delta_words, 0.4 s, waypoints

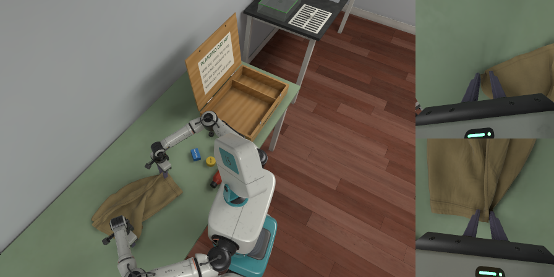R -251 1593 884, 0 100 0, -67 0 75, 28. L -385 1593 493, 0 100 0, -77 0 63, 28. Base. Camera 1621, 0 81 58, 100 0 0

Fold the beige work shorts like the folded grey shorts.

R left 2 up 25 away 3 open 7 L right 3 up 23 near 4 open 4 B500500500
